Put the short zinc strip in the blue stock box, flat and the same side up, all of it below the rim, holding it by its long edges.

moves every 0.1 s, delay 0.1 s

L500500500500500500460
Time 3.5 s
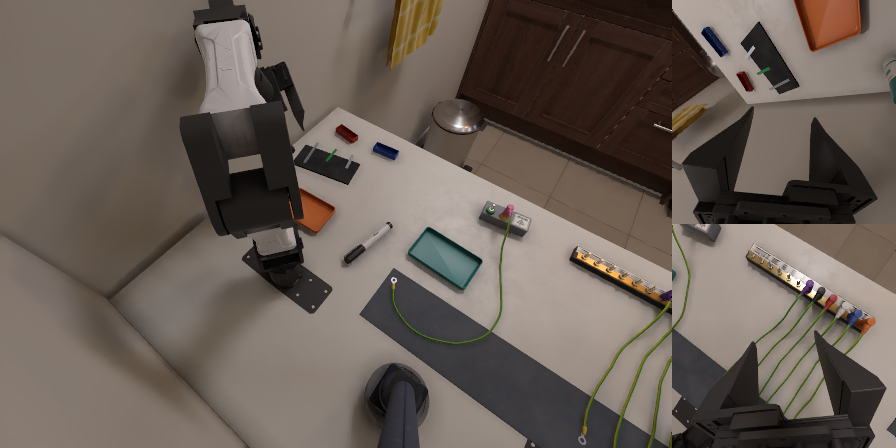C557 R645631283496586550598494517075 L476619382520589541407531479075

L510506506501504502460
L524516516503511506460
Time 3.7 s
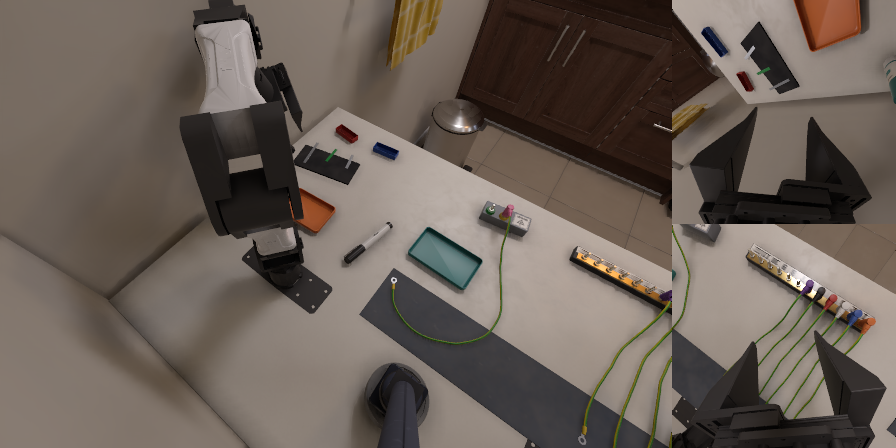C557 R645631283496586550598494517075 L476619382520589541407531479056

L536526523504516509472
L541533526505518511500
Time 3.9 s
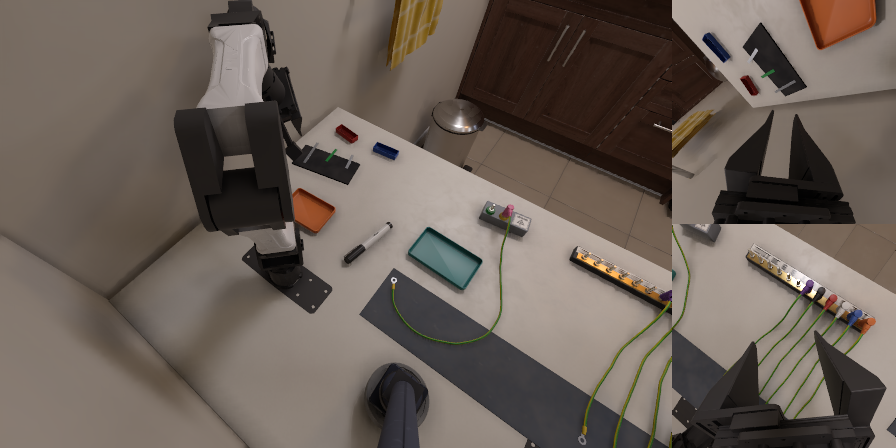C557 R645631283496586550598494518075 L482623386520589542404527489017

L542535525505518511500
L542536525504518510500
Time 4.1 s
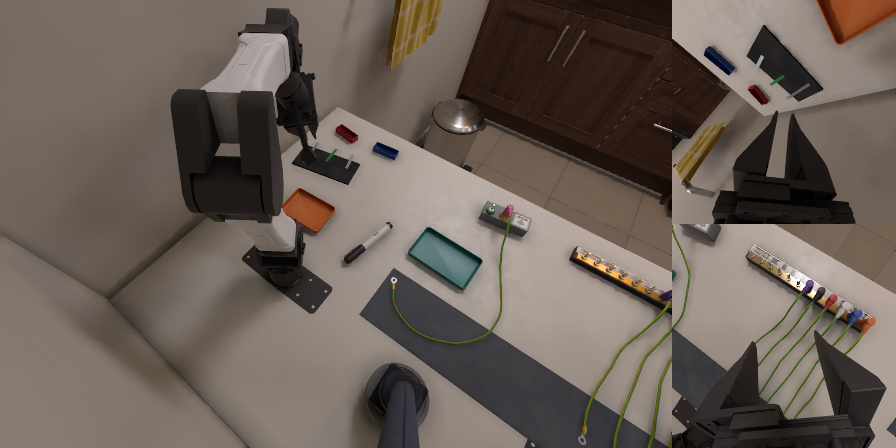C557 R645631283496586550598494517075 L490629391518589543402519502017

L539536523504517509500
L535536520504516509500
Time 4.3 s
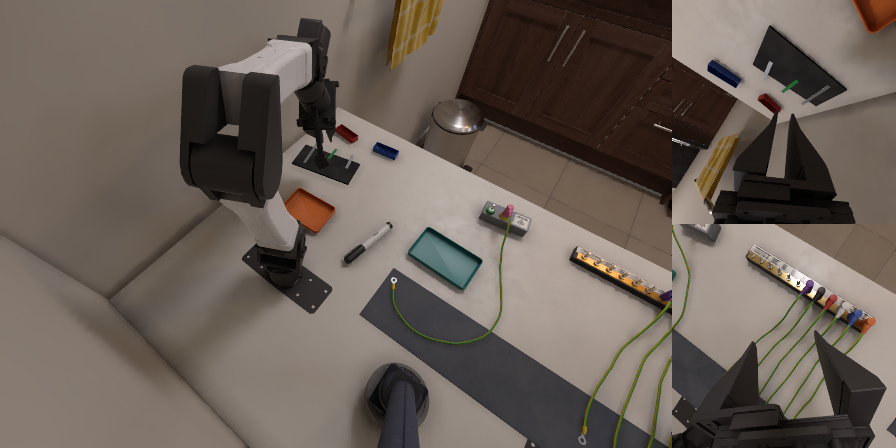C557 R645631283496586550598494517075 L498636397518588543402513514017

L530533516503514508500
L527530514502512507500
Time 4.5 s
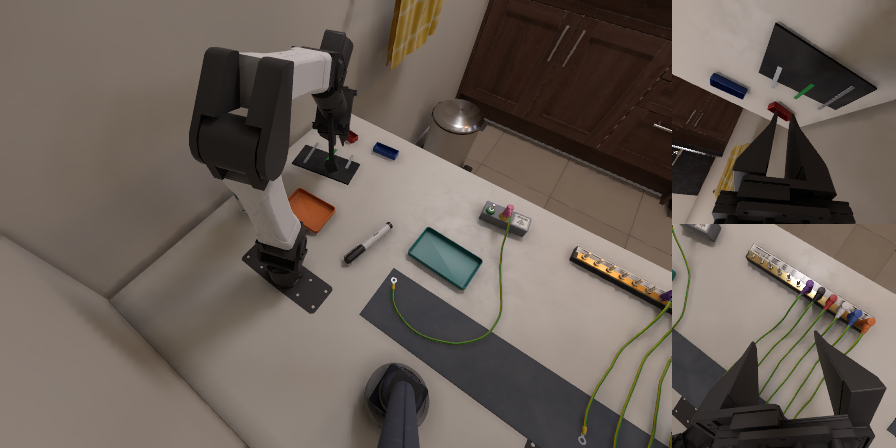C557 R645631283496586550598494517075 L504643400517588544403506525017

L520523511502509506500
L513515508502506504500
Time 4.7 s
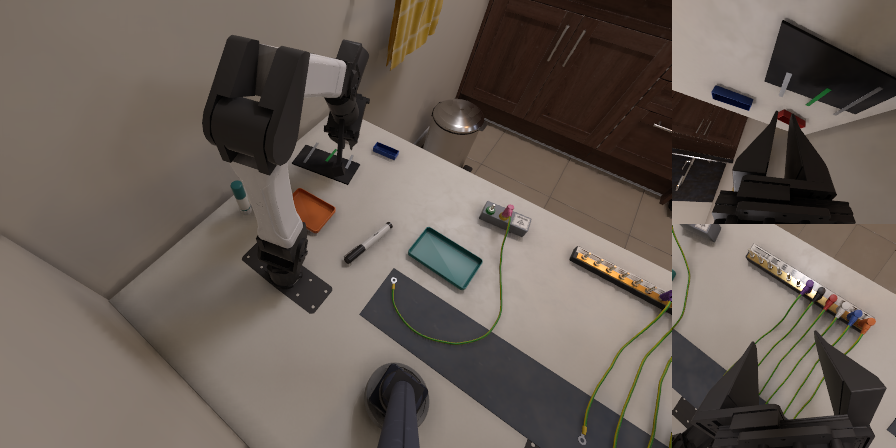C557 R645631283496586550598494517075 L509648403517588544405502532017

L508507506
L505504504501502501500
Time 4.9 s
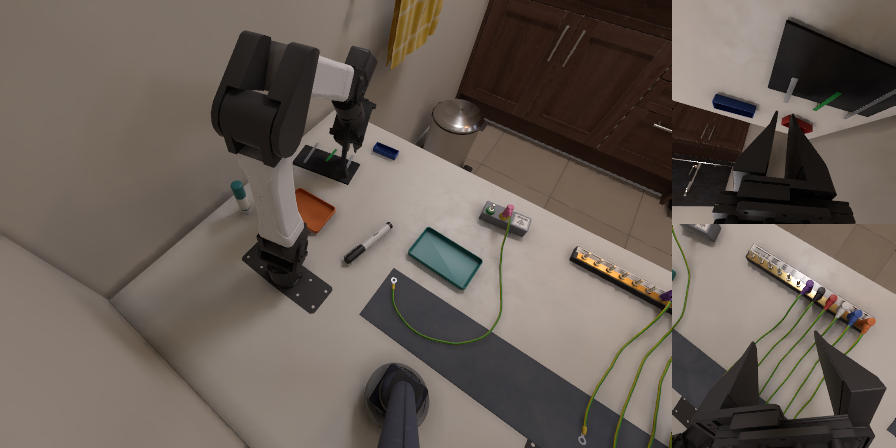C557 R645631283496586550598494517075 L511651404516588544407499535017

L502502502
hold
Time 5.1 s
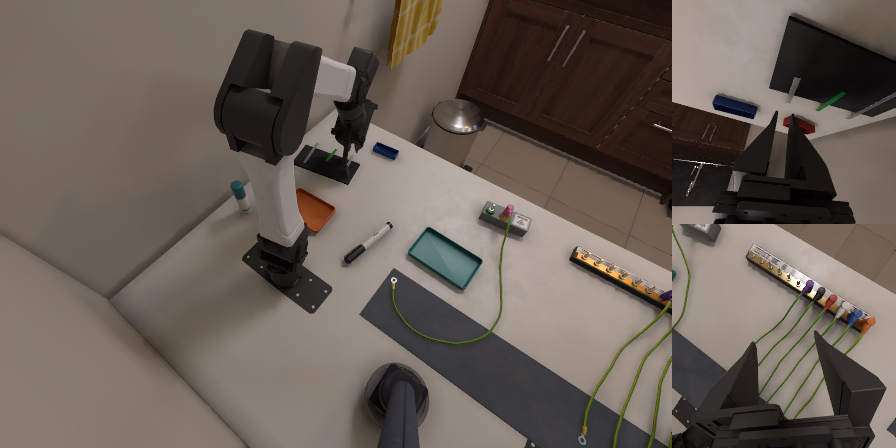C557 R645631283496586550598494517075 L512651404516588544407499536017

hold
L499507501500501501500
L496514502499501501500
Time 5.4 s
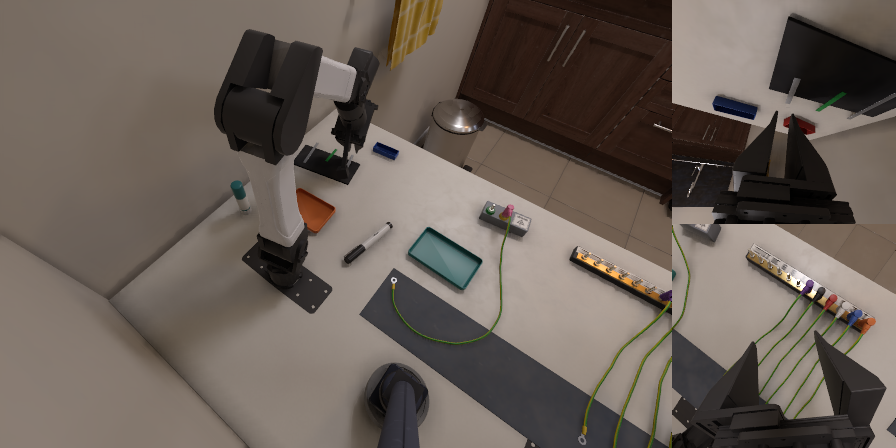C557 R645631283496586550598494517075 L512651404516588544407499537017

L497516501
L498514500
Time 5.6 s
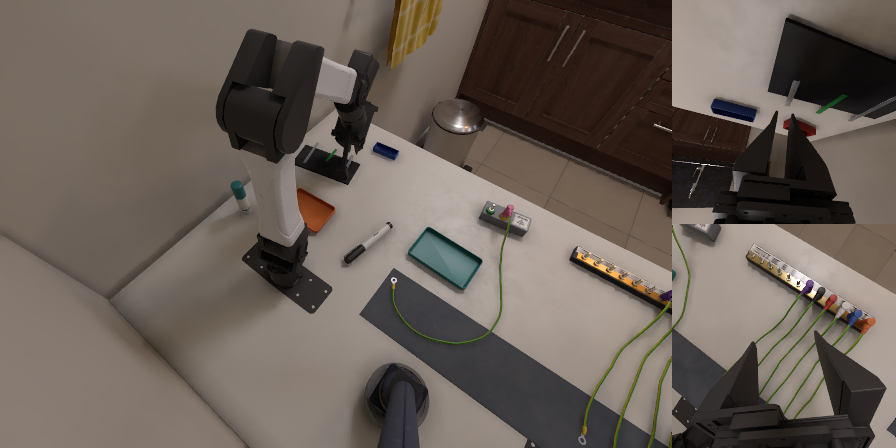C557 R645631283496586550598494517075 L511653405516588544407498537017

L499510499
L499508499
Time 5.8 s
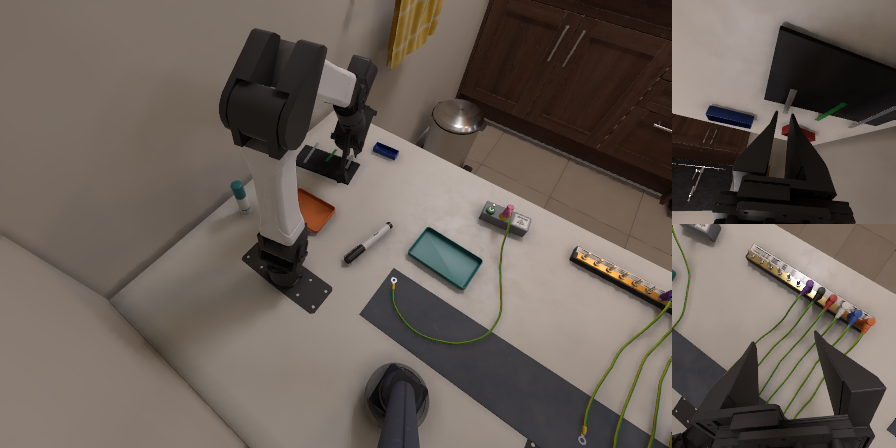C557 R645631283496586550598494517075 L511656405516589543407498537017

L499505500
hold
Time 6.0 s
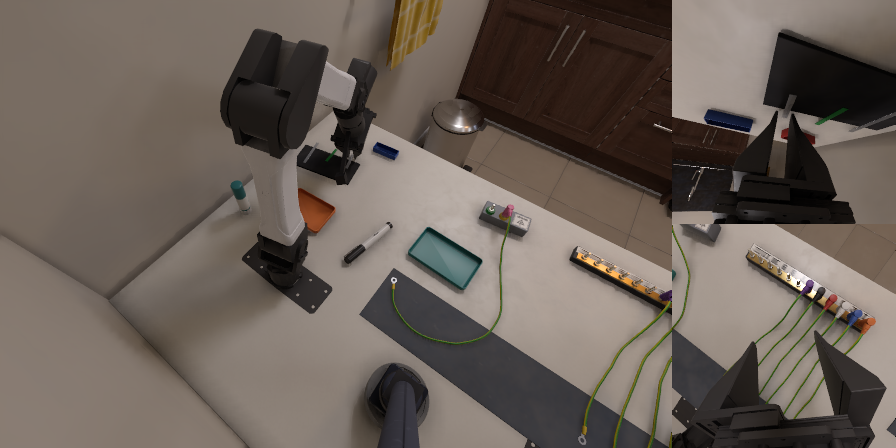C557 R645631283496586550598494517075 L511657405516589544407498538017

hold
hold
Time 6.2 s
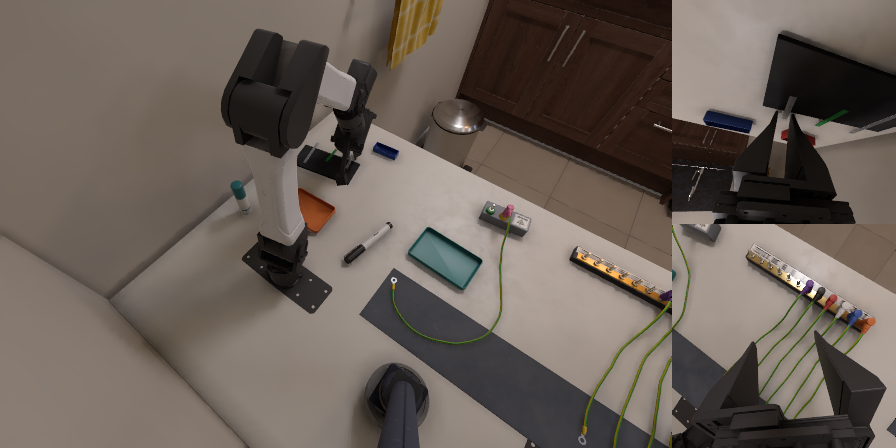C557 R645631283496586550598494517075 L511658405516589544407498537017

hold
L499502500499500501490
hold
L499502500
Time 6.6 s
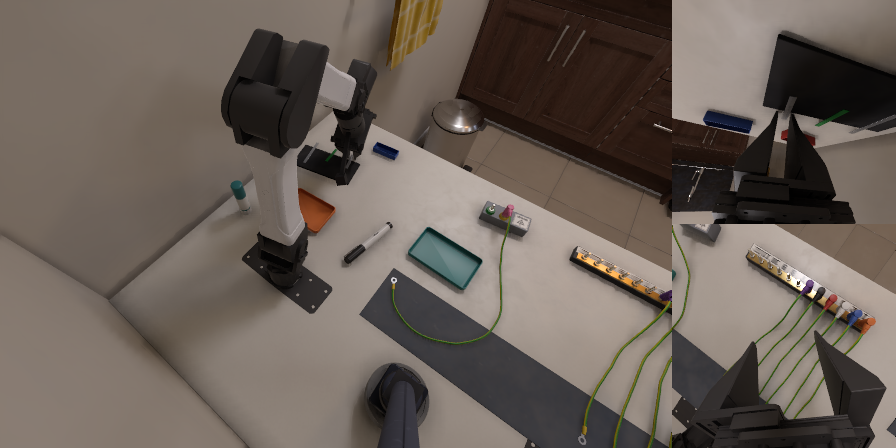C557 R645631283496586550598494517075 L511658405516589543407498538007

L499502499500500500497
hold
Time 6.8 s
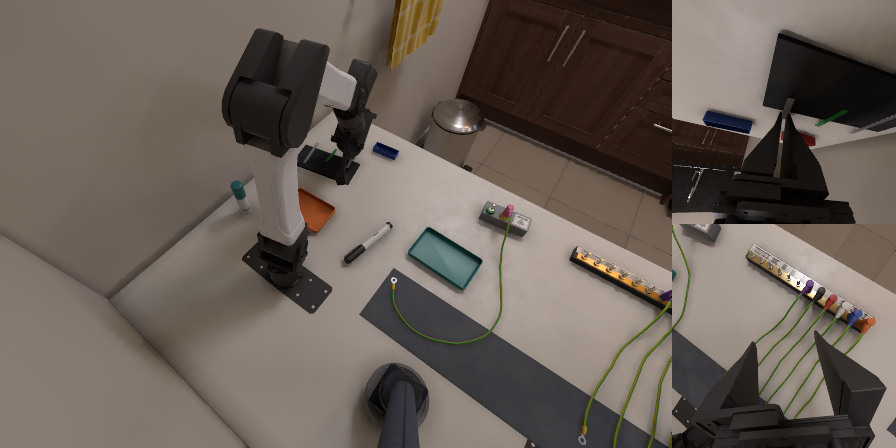C557 R645631283496586550598494517075 L511658405516589543407498538006

hold
L499495500500498501506
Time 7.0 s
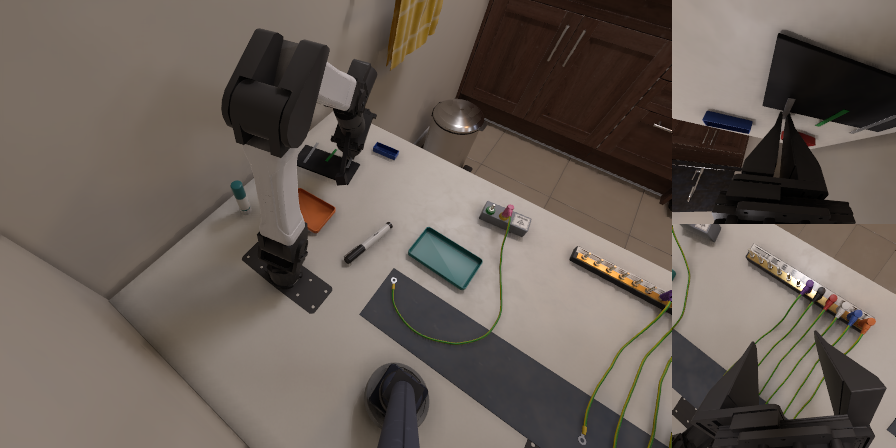C557 R645631283496586550598494517075 L511658405516589544407498537006

L499488501500494501500
L501481504501488501500
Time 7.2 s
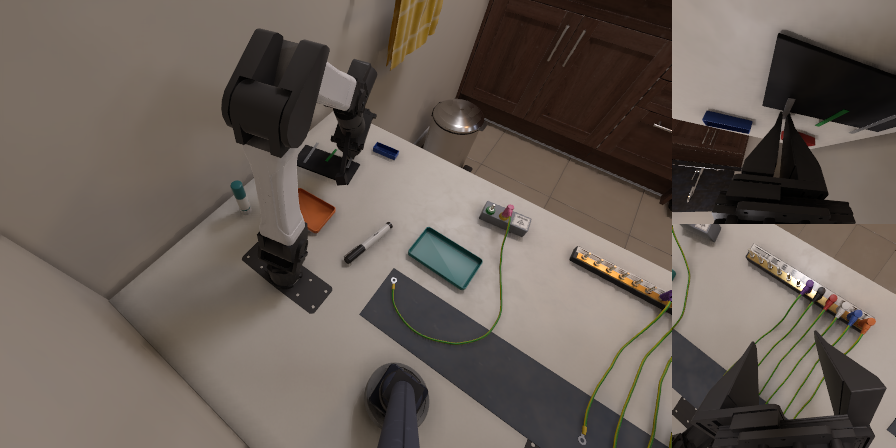C557 R645631283496586550598494517075 L511657405515589544407498537006

L506478506503483501500
L511481507504477501500
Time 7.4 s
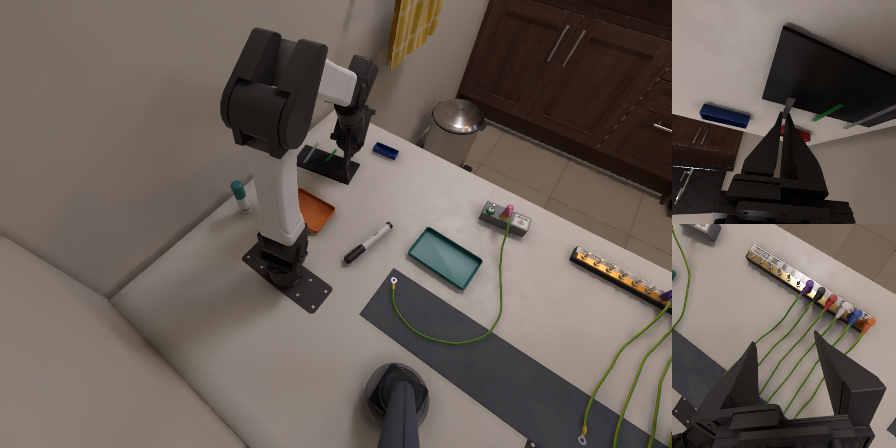C557 R645631283496586550598494517075 L511655405512589544405497532006

L513486506504472501500
L515492506504468501500
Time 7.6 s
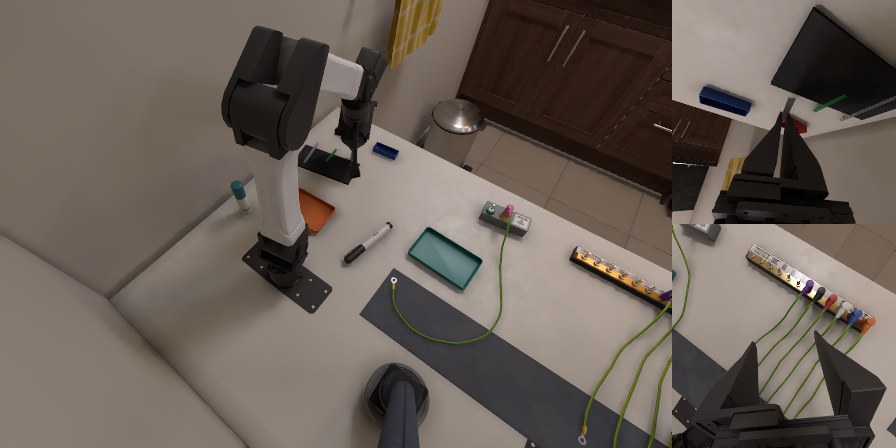C557 R645631283496586550598494517075 L512651406504588548401496516006

L517496506504465502500
L519498506504464502500
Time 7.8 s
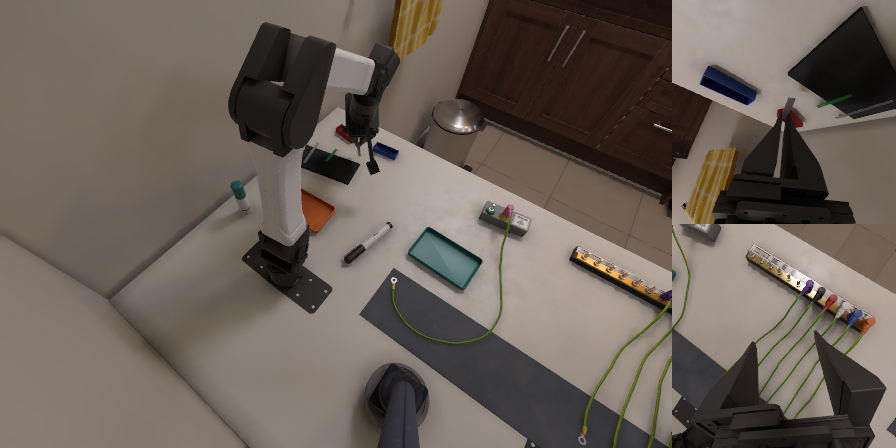C557 R645631283496586550598494517075 L515649408493587549400495494006

L520499507504464502500
L519501506504465502500
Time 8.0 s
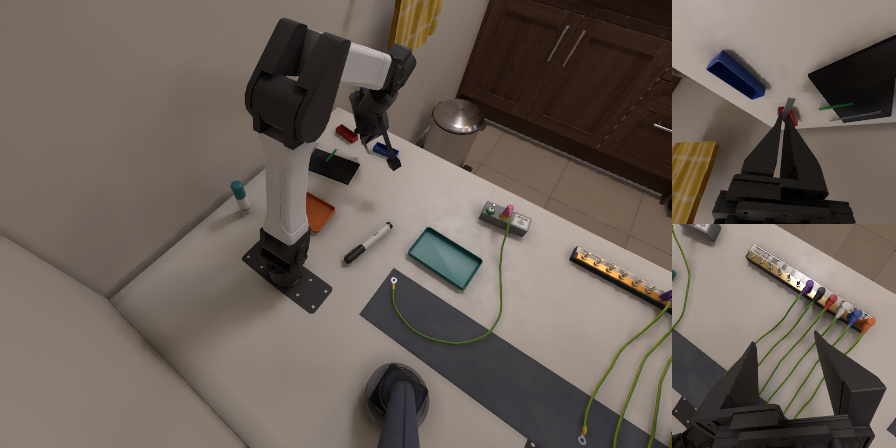C557 R645631283496586550598494517075 L519648409479585548405494470006

L517502506504467503500
L515504504503470503500
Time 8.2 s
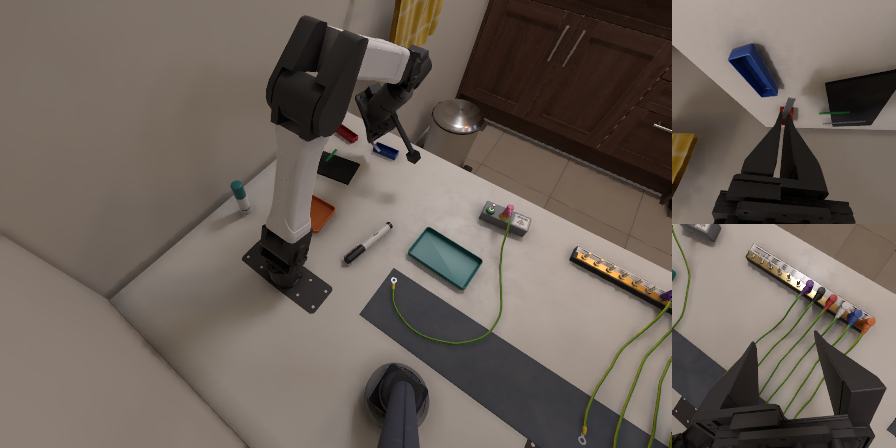C557 R645631283496586550598494517075 L523648410467584544415494447006

L513505504503474502500
L510506503502481501500
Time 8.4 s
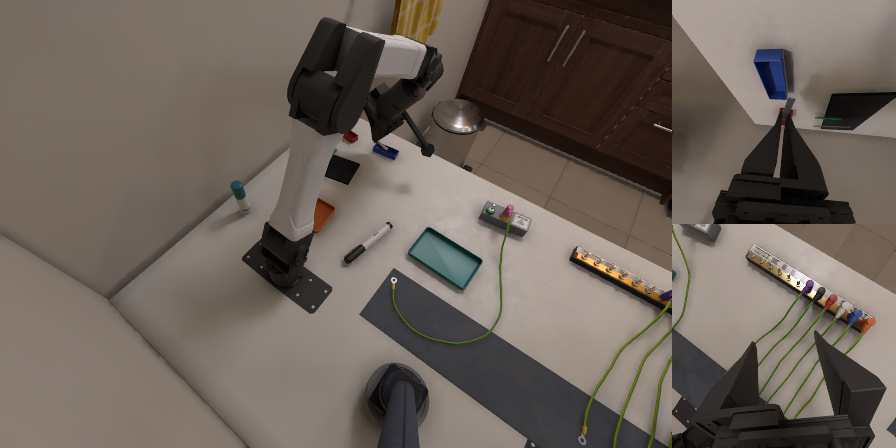C557 R645631283496586550598494517075 L526649411457582538428494431006

L507507502502488501500
L505506502501494501500
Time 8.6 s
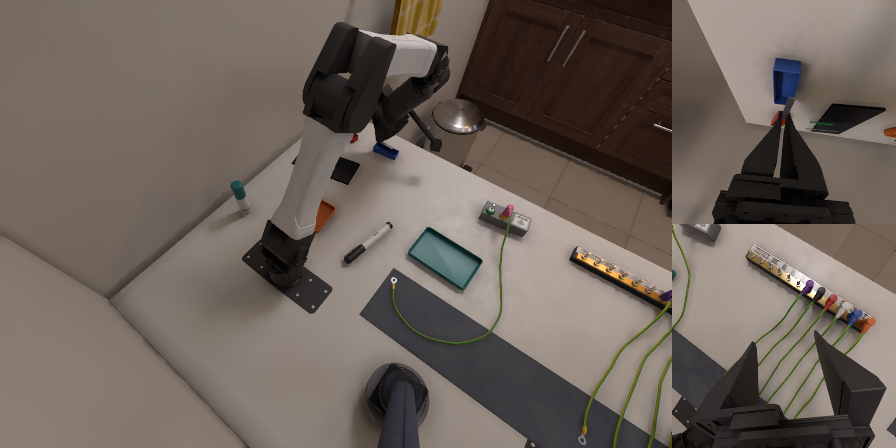C557 R645631283496586550598494517075 L528650412451581532439495421006

L503504501500497500500
L502502501500499500500
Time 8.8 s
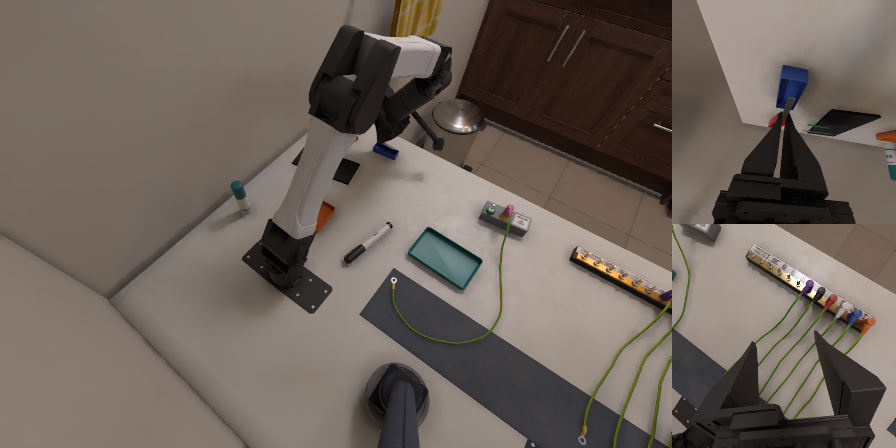C557 R645631283496586550598494517075 L528651412449581530443495418006

L502501500
hold
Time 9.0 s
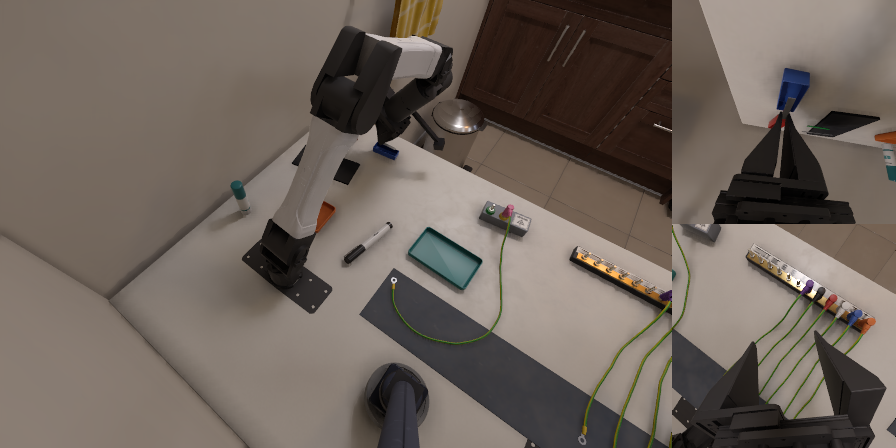C557 R645631283496586550598494517075 L529651412449581530444495417006

hold
L500507499500500500500
L498513499500499500500
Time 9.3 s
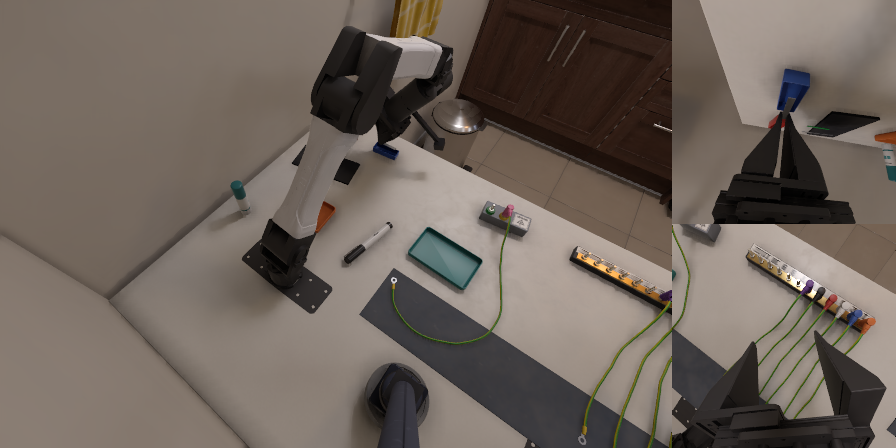C557 R645631283496586550598494517075 L529651412449581530444495417006

L498516497
L500513498
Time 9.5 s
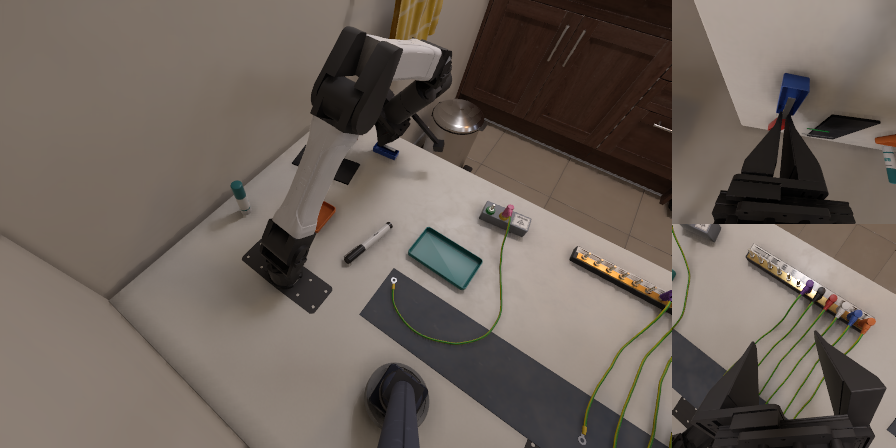C557 R645631283496586550598494517075 L528652412449581530444496417006

L500510499
L499507501
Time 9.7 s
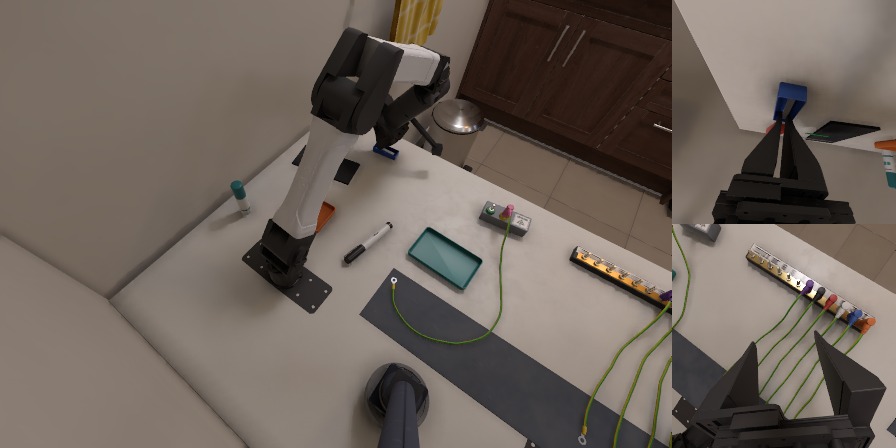C557 R645631283496586550598494517075 L528656412449581530444495417006

hold
hold
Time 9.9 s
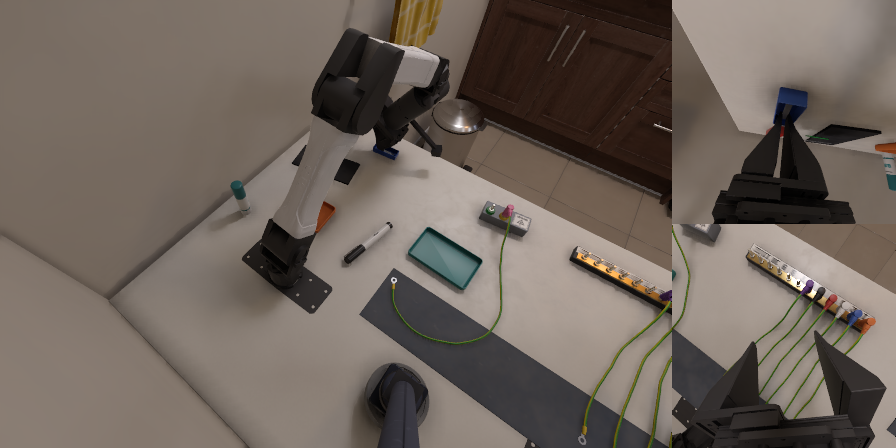C557 R645631283496586550598494517075 L528657412449581530445496417006

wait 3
L499504500500500500510
L499504500500500500504
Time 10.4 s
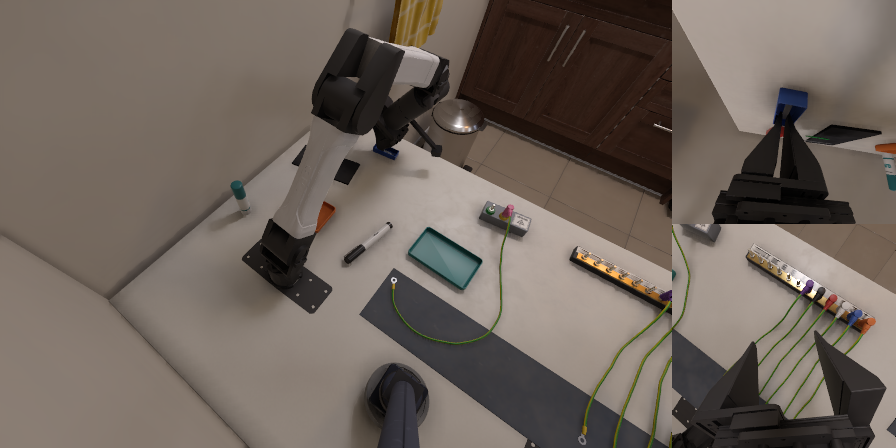C557 R645631283496586550598494517075 L528656412449581530445496417006

L500502499
L500497499
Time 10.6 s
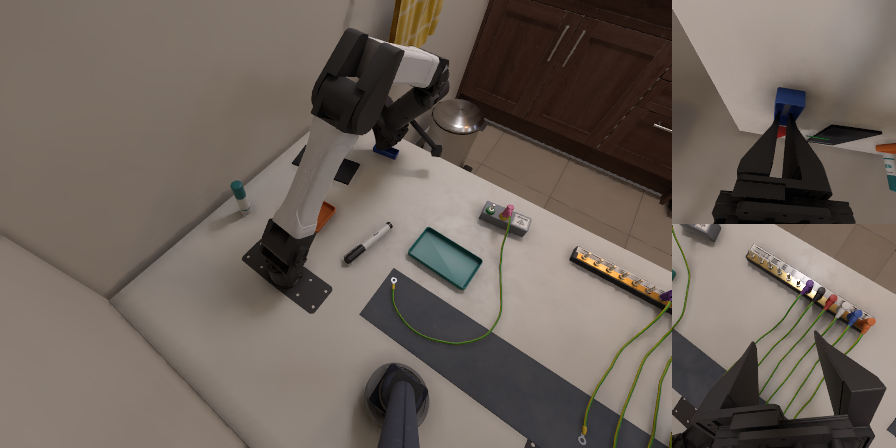C557 R645631283496586550598494517075 L528656412449581530445496417010

L499491500
L500484501
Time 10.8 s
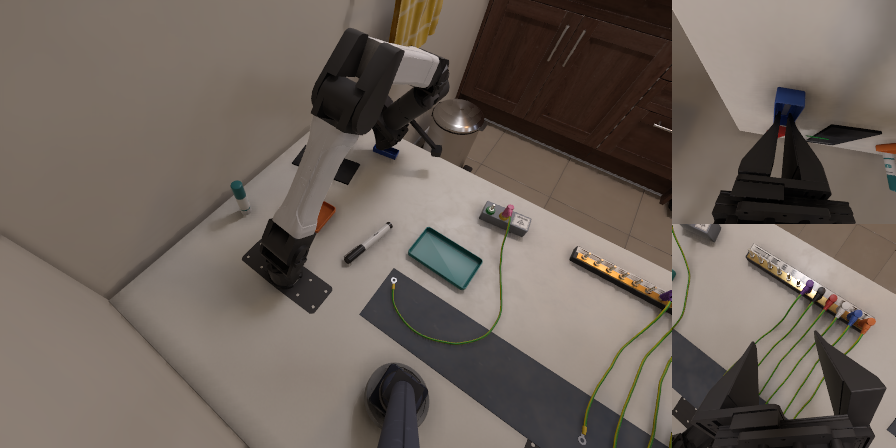C557 R645631283496586550598494517075 L528656412449581530444496417010

L502477501
L506471499
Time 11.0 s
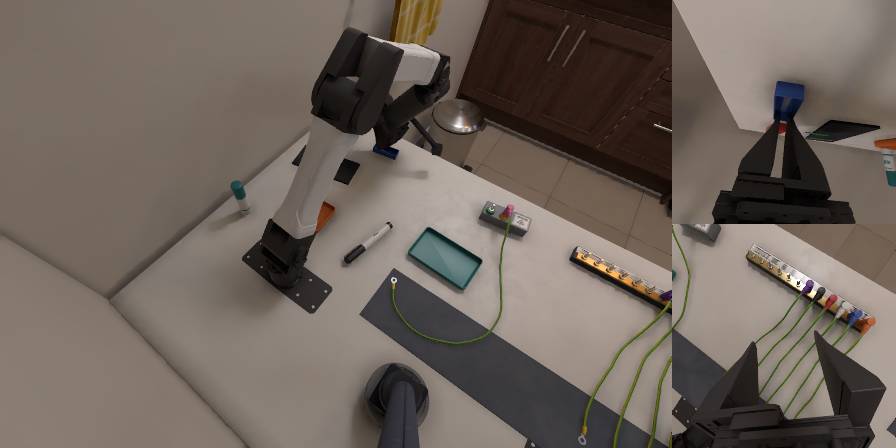C557 R645631283496586550598494517075 L528654412449581529445495417010

L505474499
L504484499
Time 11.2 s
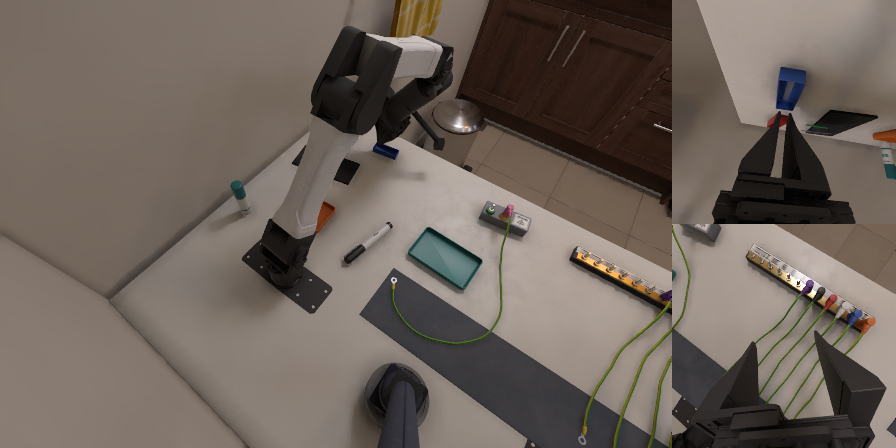C557 R645631283496586550598494517075 L529649412448581529445495417010

L502492499
hold
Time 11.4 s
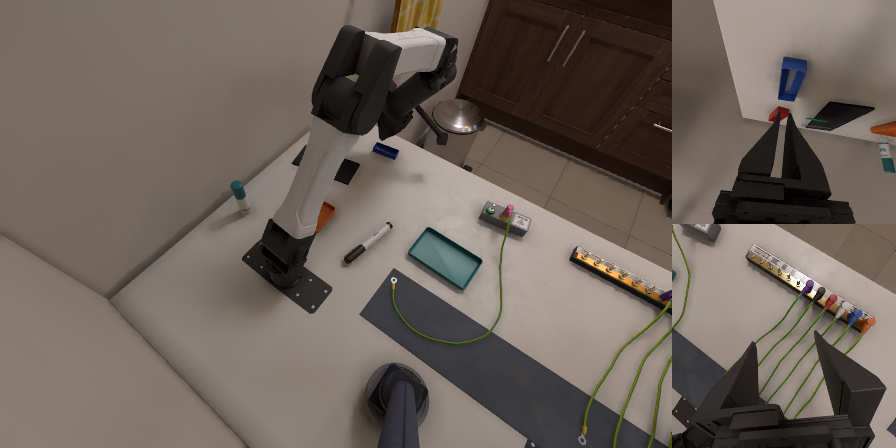C557 R645631283496586550598494517075 L529646411448581529445494417010

hold
L495482491500507499540
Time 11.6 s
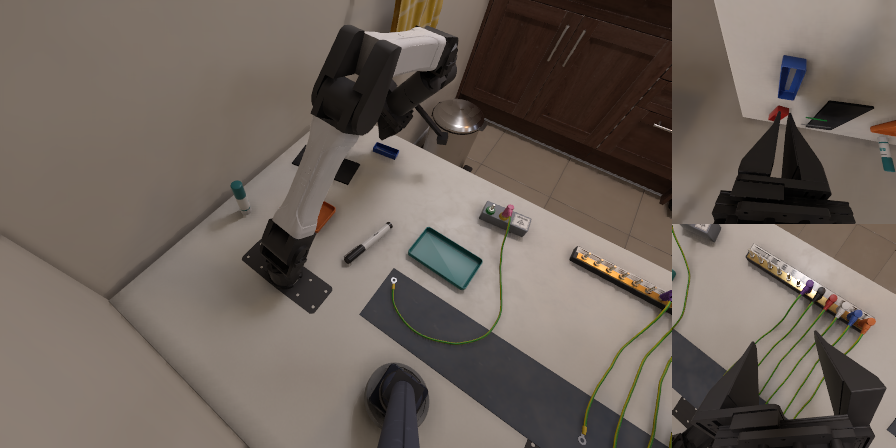C557 R645631283496586550598494517075 L529646411448581529445495417010

L488467481499515498540
L484456475499520498540
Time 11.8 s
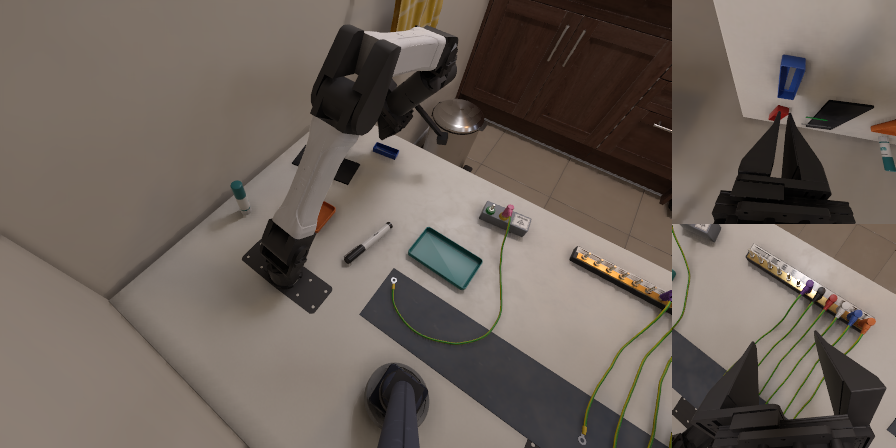C557 R645631283496586550598494517075 L529645410449581530442494418014

L485459477500519498539
L490477483499513500500
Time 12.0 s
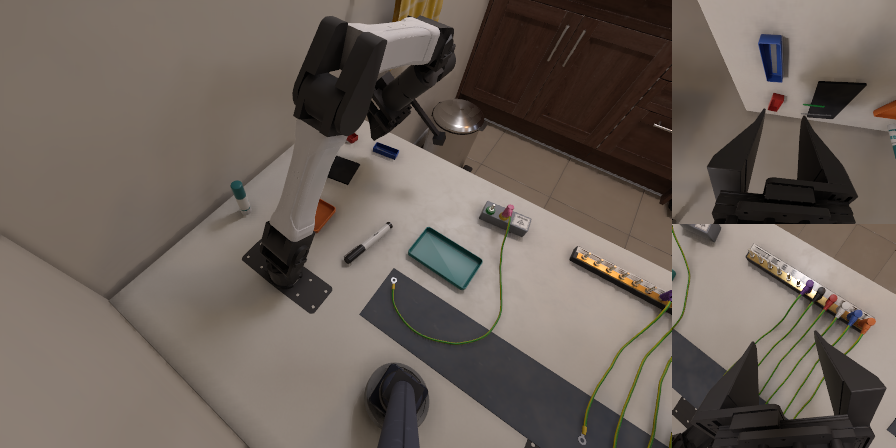C557 R645631283496586550598494517075 L525636406455582536432495427054

hold
L499502496
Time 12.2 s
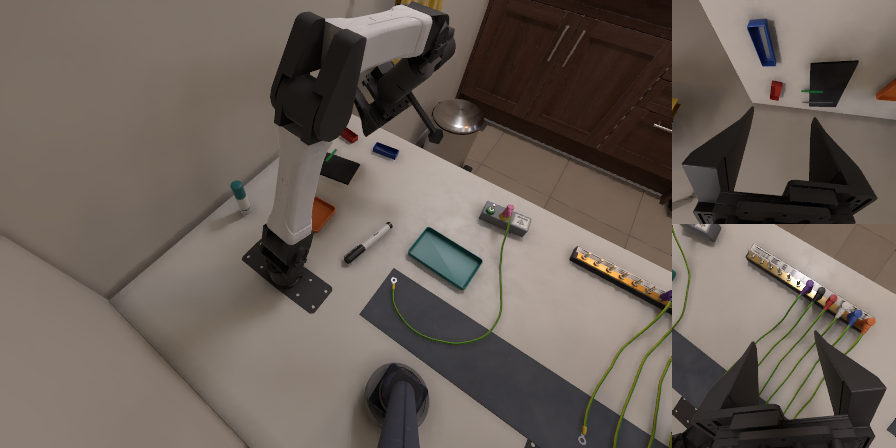C557 R645631283496586550598494518075 L523630402460582541425496434075

hold
L500502498
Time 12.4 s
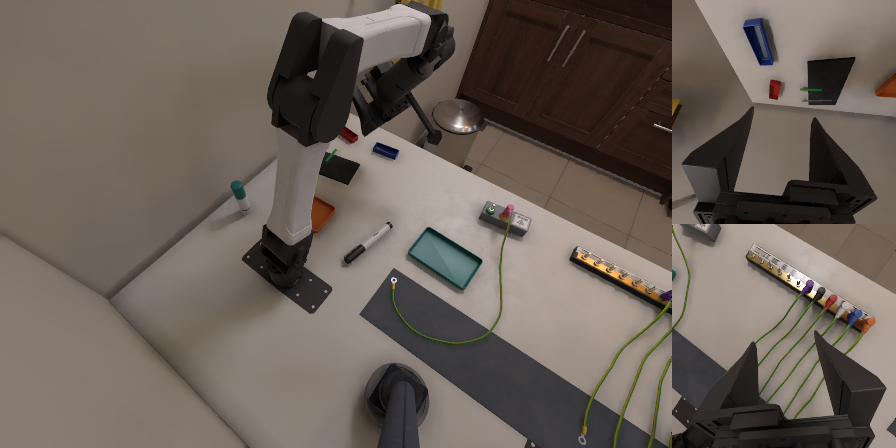C557 R645631283496586550598494517075 L523630402460582541424495435075

hold
hold
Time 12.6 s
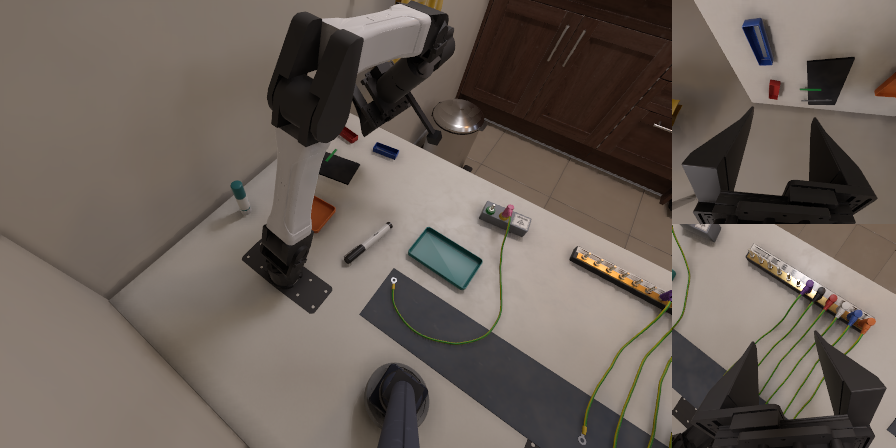C557 R645631283496586550598494517075 L523630402460582541424495435075

hold
hold
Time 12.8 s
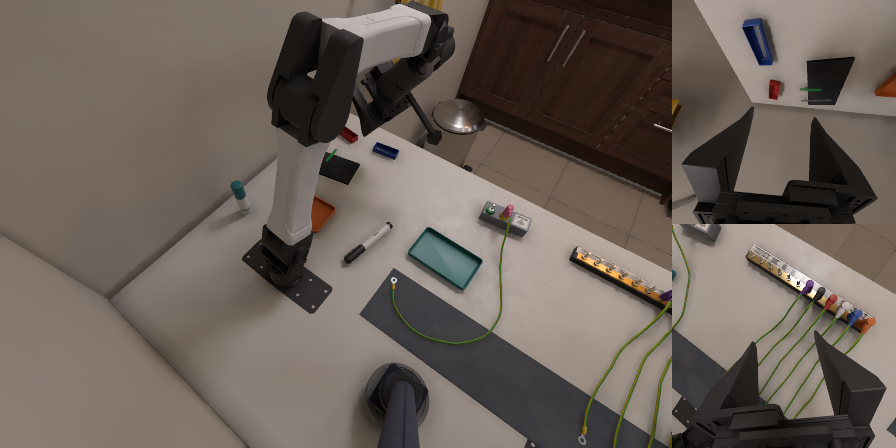C557 R645631283496586550598494517075 L523630402460582541424495435075

hold
hold
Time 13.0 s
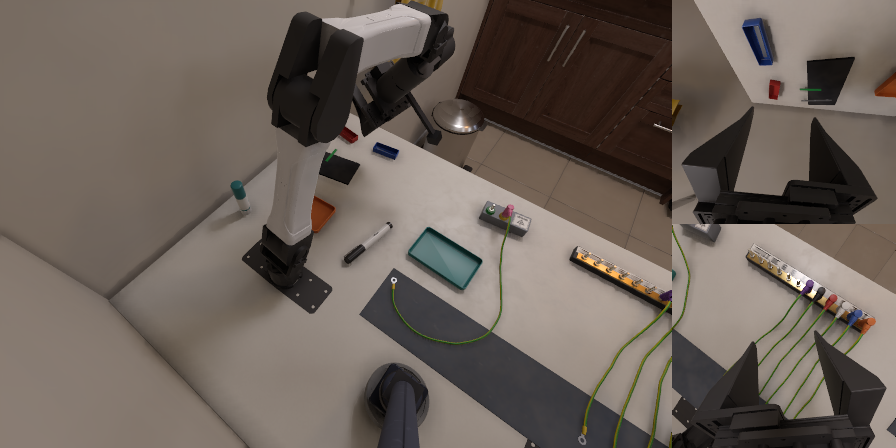C557 R645631283496586550598494517075 L523630402460582541424495435075

done
